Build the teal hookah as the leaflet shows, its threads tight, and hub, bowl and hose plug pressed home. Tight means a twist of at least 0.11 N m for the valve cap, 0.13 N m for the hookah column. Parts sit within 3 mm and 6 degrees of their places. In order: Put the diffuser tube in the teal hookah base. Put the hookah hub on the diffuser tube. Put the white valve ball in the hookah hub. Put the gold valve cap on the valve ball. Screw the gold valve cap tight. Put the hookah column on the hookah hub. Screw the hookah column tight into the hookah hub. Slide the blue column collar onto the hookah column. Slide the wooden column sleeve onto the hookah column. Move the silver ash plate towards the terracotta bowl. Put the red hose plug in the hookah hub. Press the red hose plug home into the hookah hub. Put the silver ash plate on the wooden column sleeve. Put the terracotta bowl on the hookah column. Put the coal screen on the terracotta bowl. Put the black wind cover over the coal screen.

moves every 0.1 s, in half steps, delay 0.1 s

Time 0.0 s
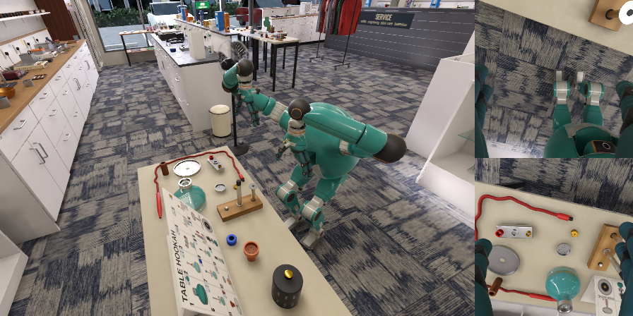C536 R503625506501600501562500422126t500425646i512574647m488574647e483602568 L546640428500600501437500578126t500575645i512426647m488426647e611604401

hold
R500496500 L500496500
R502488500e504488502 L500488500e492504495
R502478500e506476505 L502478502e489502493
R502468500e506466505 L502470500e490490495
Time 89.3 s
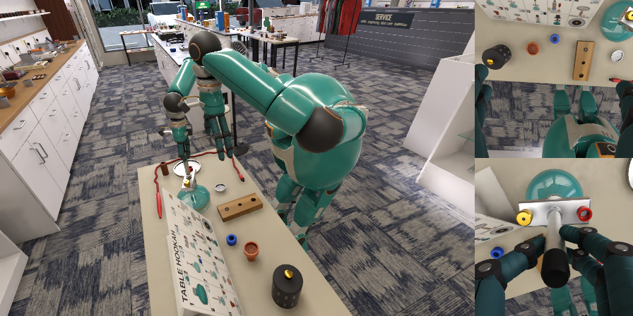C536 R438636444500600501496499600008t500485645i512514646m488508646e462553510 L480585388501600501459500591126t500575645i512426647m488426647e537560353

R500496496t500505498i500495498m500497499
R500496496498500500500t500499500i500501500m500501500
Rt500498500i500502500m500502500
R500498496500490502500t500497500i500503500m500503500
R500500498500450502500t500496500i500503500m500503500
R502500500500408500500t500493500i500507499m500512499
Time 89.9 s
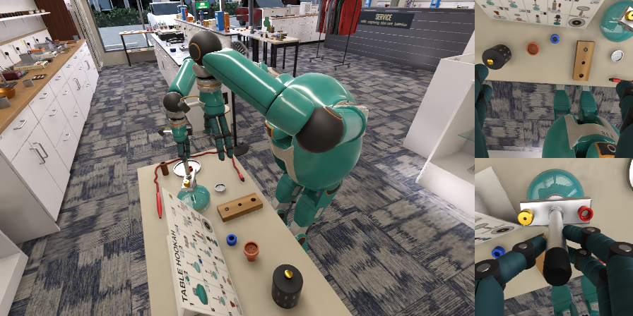C536 R439636443499600500490500599015t500483645i512518647m488512647e461553510 L480585388501600501459500591126t500575645i512426647m488426647e537560353

R500500502502388500500i500506499m500514499e491518511
R500502502502384500500m500514499
R502502502502384500500i500501500m500506500
R502500502502384500500m500500501e491518507
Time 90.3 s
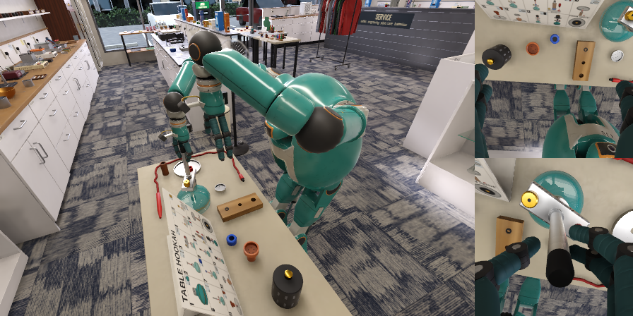C536 R439636444500600500421500561031t500477645i512524646m488525646e459558513 L480585388501600501459500591126t500575645i512426647m488426647e537560353

R500500502502384500500
R500500502500384500500e493514509
R498500502500384500500m500498500
R498500502502384500500m500499500
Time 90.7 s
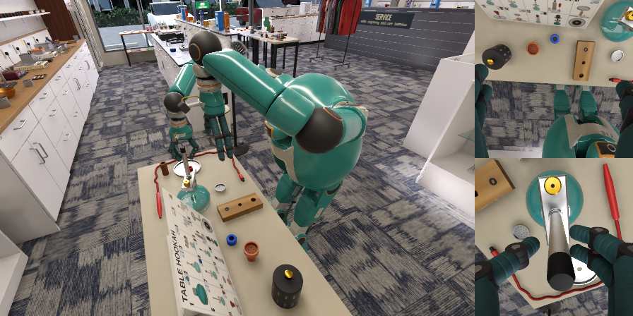C536 R439636444500600500402500480030t500477645i512523646m488524647e457561515 L480585388501600501459500591126t500575645i512426647m488426647e537560353

R500500502502384500500e495514506
R498500502500384500500
R498500502500384500500
R498500502502384502500e498510504
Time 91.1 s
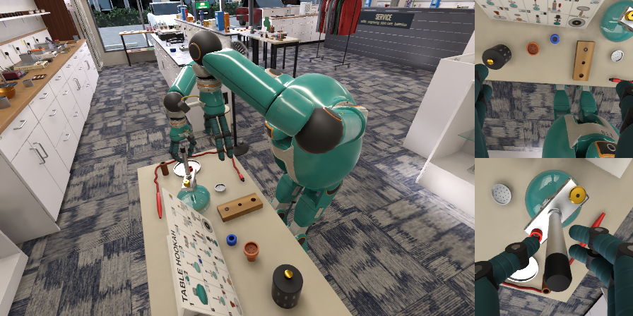C536 R438636444500600500451500413030t500477645i512523646m488523647e456565516 L480585388501600501459500591126t500575645i512426647m488426647e537560353

R498500500502384502500
R498498498502384500500t500503500i500497500m500496500
R498504500502384500500t500504500i500496500m500495500e496516500
R498500498502384500500m500495500
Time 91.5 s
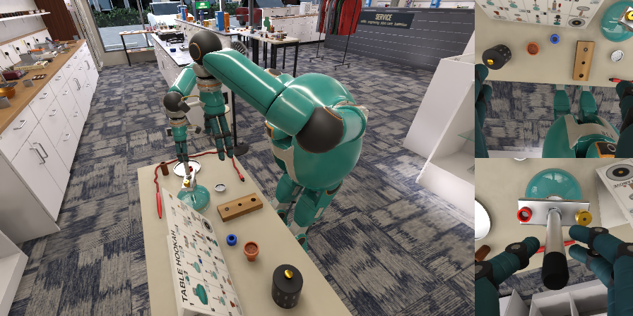C536 R438636444500600500534500406027t500478645i512522646m488522647e456568516 L480585388501600501459500591126t500575645i512426647m488426647e537560353

R498500498502384500500t500504501i500496501m500495500
R500502498500392500500t500504501i500496501m500495500e496510500
R500500498500432500500t500504500i500496500m500495500
R500498500t500501500i500494500m500495500
